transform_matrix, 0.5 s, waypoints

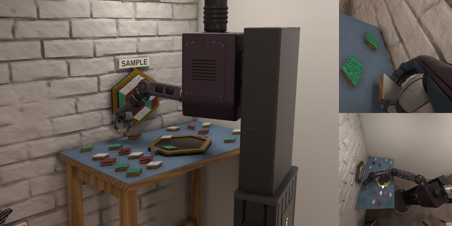R 587 -346 65, 4 0 -100, 91 41 4, 32, tips 13 15 105, 20 60 105, 5 59 105, -8 34 52, -18 33 47. Base. Camera -351 1046 494, 45 -87 -21, -89 -46 0
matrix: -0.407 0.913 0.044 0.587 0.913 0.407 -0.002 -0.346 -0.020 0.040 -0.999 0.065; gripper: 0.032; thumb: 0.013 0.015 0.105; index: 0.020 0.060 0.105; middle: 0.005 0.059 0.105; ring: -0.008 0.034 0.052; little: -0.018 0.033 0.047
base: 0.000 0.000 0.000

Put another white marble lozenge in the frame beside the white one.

matrix: -0.275 0.956 0.097 0.477 0.961 0.275 0.016 -0.377 -0.012 0.098 -0.995 0.066; gripper: 0.017; thumb: 0.014 0.022 0.104; index: 0.020 0.057 0.104; middle: 0.005 0.055 0.104; ring: -0.008 0.035 0.050; little: -0.018 0.034 0.045
